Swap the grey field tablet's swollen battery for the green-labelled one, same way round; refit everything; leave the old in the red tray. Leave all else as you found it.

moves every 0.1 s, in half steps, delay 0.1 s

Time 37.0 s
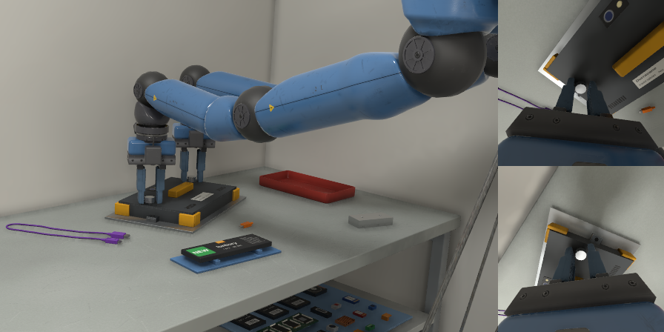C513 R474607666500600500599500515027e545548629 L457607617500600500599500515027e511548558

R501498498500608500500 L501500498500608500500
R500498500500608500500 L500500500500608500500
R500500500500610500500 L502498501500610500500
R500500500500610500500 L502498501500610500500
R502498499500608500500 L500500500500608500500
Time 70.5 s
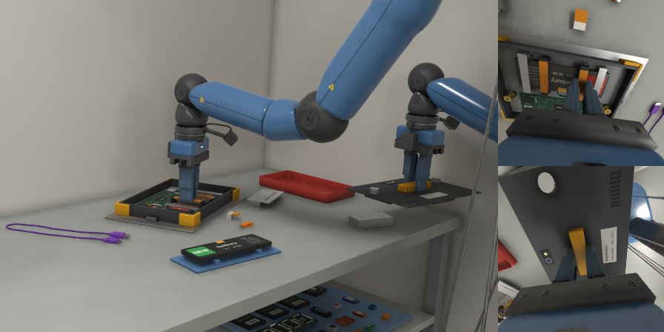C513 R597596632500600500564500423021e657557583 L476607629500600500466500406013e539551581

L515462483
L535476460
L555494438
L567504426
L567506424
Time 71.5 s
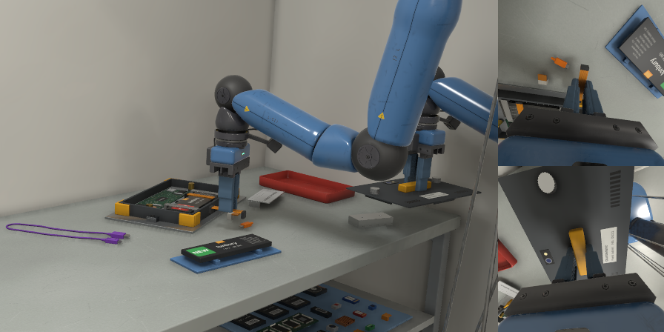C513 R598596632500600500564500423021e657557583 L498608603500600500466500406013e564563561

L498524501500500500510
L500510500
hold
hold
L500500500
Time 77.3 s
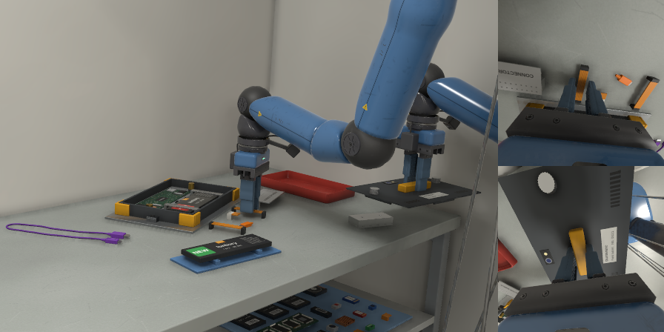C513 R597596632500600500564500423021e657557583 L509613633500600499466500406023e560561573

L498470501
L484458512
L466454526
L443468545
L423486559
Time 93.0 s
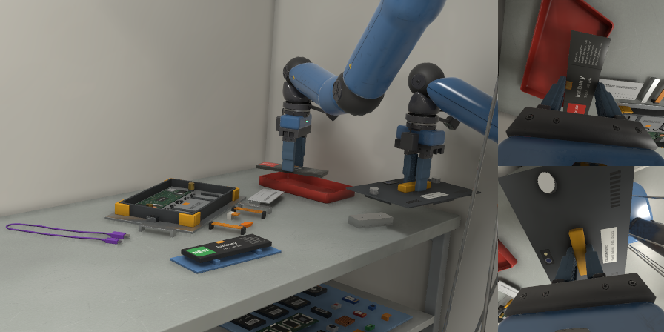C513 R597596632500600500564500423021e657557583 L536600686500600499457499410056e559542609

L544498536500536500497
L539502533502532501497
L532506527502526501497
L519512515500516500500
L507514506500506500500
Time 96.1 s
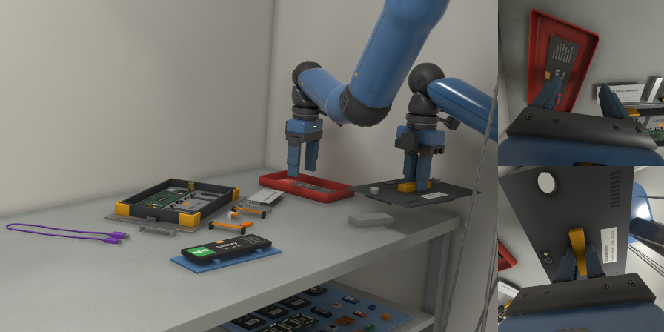C513 R597596632500600500564500423021e657557583 L539602679500600500447500415072e562548602

L466500400498468499500
L468500401498468499500
L468498401498468499500
L466498400499468502500
L466498400499468502500
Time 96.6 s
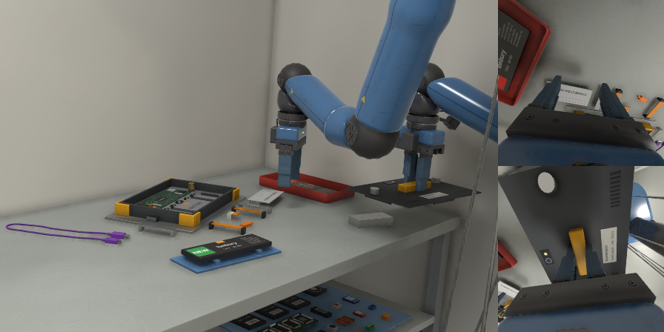C513 R597596632500600500564500423021e657557583 L530602652501600500474500403072e563559581

L468498401498468499500
L467498403498468499500
L467498403498468499500
L467498403500468500500
L467498403499468502500
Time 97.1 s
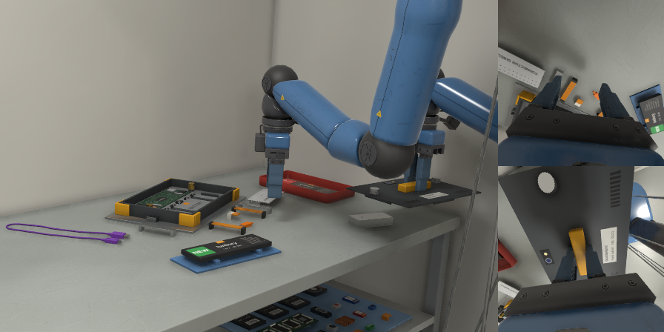C513 R597596632500600500564500423021e657557583 L519601622501600500508500400072e569564561

L467498403498468501500
L465498402498468499500
L465498402498468499500
L465498402498468499500
L465498402499468502500
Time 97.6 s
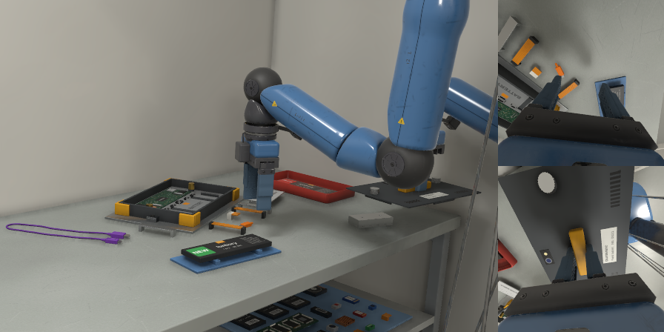C513 R597596632500600500564500423021e657557583 L510600595501600500538500407072e574565554

L467498403499468502500
L467498405498470501500
L469498413498472499500
L473500427498478499500
L483508454498486499500
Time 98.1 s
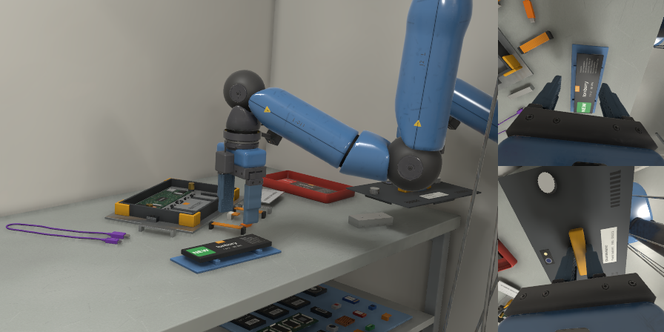C513 R597596632500600500564500423021e657557583 L502600570501600501562500422072e575565553

L491512479
L496508493499498502500
hold
hold
hold
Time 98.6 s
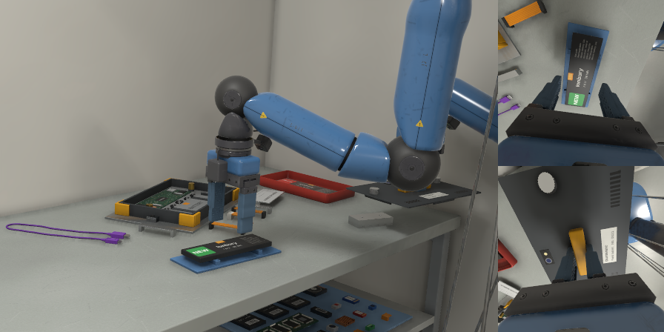C513 R597596632500600500564500423021e657557583 L500602566500600500566500425072e575565552

L500512500500500500494
L498524499
L496536501
L496542501
L500534500
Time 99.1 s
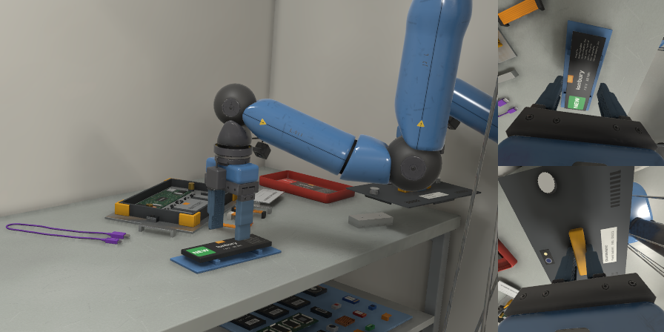C513 R597596632500600500564500423021e657557583 L499608566500600500566500425066e576565552

L501520498
L501510498
hold
hold
L500498500500498500487
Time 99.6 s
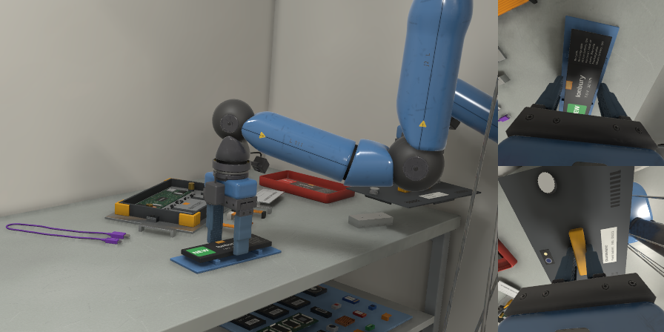C513 R597596632500600500564500423021e657557583 L499612566500600500566500425066e577565552

hold
hold
L500500500
hold
hold
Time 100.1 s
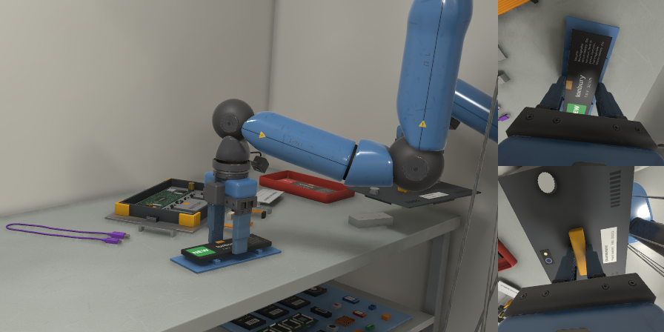C513 R597596632500600500564500423021e657557583 L499612566500600500566500425056e577565552

hold
L500500500500500500497
L500500500500500500497
L500500500500500500497
L500500500500500500497
L500500500500500500497
L500500500500500500497
L500500500500500500497
L500502500500500500497
L500502500500500500497
L500502500500500500497
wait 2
L500490500
L499476502
L498452508
L495438517500498500500
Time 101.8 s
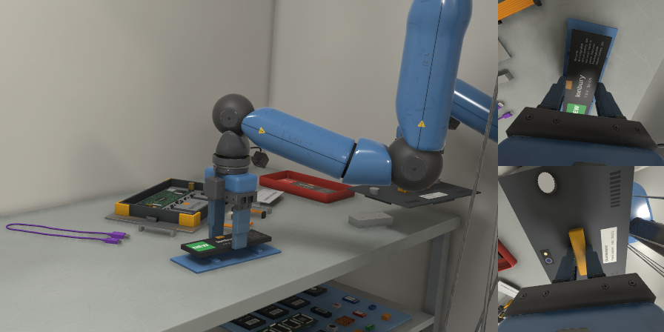C513 R597596632500600500564500423021e657557583 L499607567500600500566500425056e576565552

L486454548500490500500
L475482580500484500500
L471496596500482500500
L471500596500480500500
L471500596502480501500
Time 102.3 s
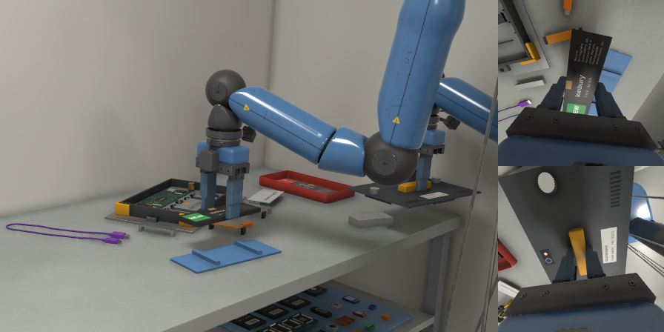C513 R597596632500600500564500423021e657557583 L493601587500600499576499435056e564563558

L471498596502480501500
L473496596502480501500
L473496596502482501500
L472498594502482501500
L471498596500480500500
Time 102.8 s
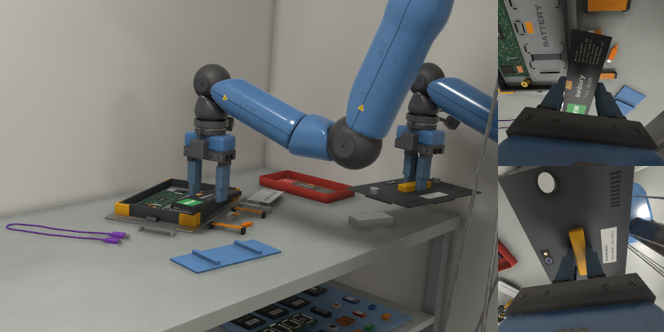C513 R597596632500600500564500423021e657557583 L485601613501600500587499450056e550559570

L471498596500480500500
L472500592502482501500
L478508577502486501500
L483514558502488501500
L490516530
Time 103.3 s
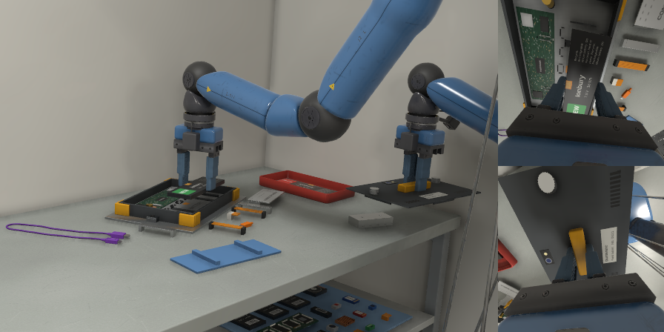C513 R597596632500600500564500423021e657557583 L479603636501600500593499465056e539550584

L497516510501498502497
L501508498501500502497
L501500498500500500497
L501498498500500500497
L500498500500500500497
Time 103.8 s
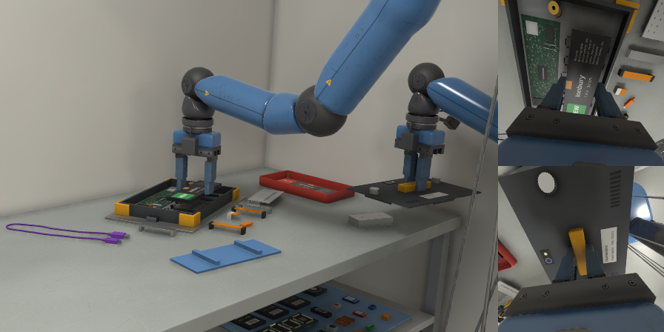C513 R597596632500600500564500423021e657557583 L479605637500600500594500466056e539549585

L500498500500500500497
L500498500500500500497
L501498498500500500497
L501498498500500500497
L501498498500500500497
L500498500500500500497
L500498500500500500497
L500498500500500500497
L501506498500500500497
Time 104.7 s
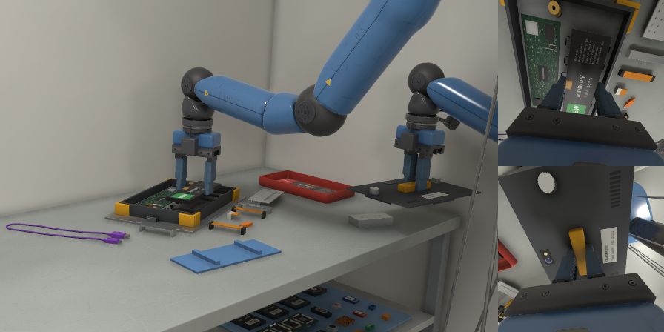C513 R597596632500600500564500423021e657557583 L478606637501600500594499466056e539549585

L501514496502500501497
L503520497
L502520499500500500497
L500516500500500500497
L500512500500500500497
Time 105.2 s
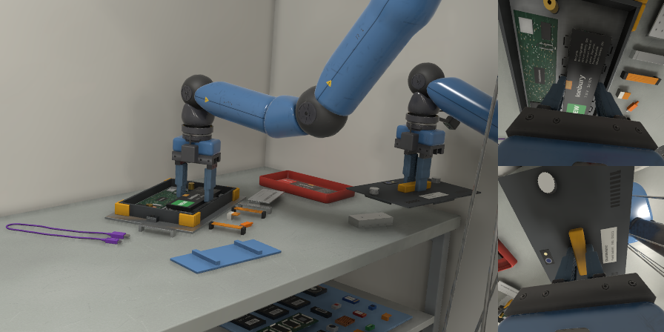C513 R597596632500600500564500423021e657557583 L479610637501600500594499466056e539549585

hold
hold
hold
L500502500500500500510
hold
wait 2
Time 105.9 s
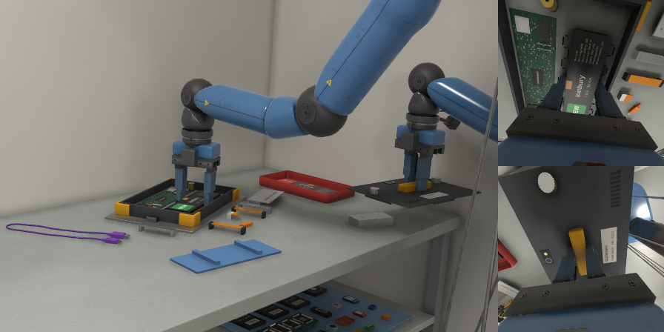C513 R597596632500600500564500423021e657557583 L479611637500600500594500466056e539549585

hold
hold
hold
hold
hold
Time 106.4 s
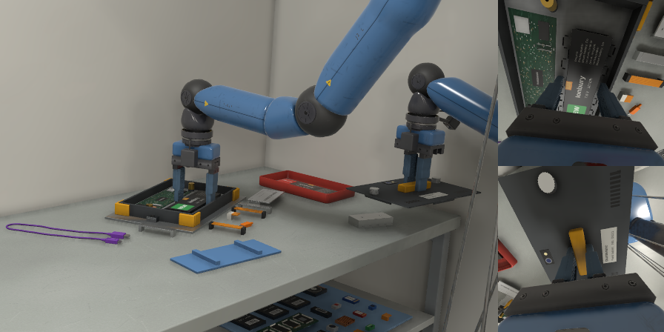C513 R597596632500600500564500423021e657557583 L479612637501600500594500466066e539549585

L500486500
L501474498500502500460
L498466491500510500460
L495466480500518500460
L491476471500528500500
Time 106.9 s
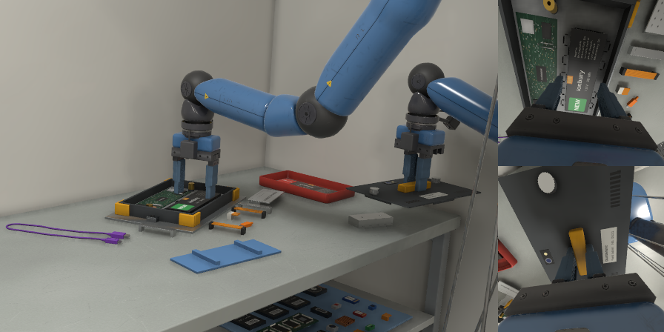C513 R597596632500600500564500423021e657557583 L478606636500600500592500461065e539550584

L490492466500534500466
L489500464500536500500
L486500465500536500500
L488500466500536500500
L490500466500536500500
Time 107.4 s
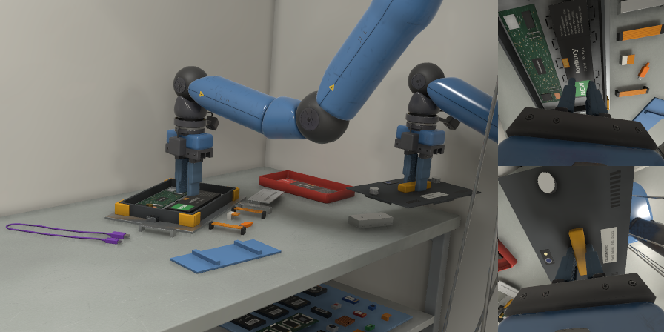C513 R597596632500600500564500423021e657557583 L475604626500600500572500431023e539552579

L489498464498536499500
L489498464498536499500
L489500464500536500500
L489500464500536500500
L487498464500536500500
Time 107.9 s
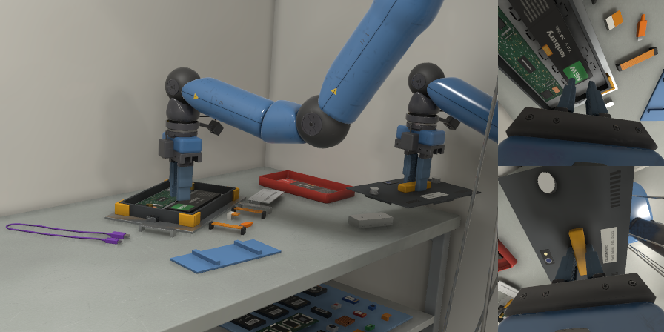C513 R597596632500600500564500423021e657557583 L472604617501600500548500412023e539553576

L488500466500536500500
L488500466500534500500
L488498466500536500500
L489498464500536500500
L489500464500536500500
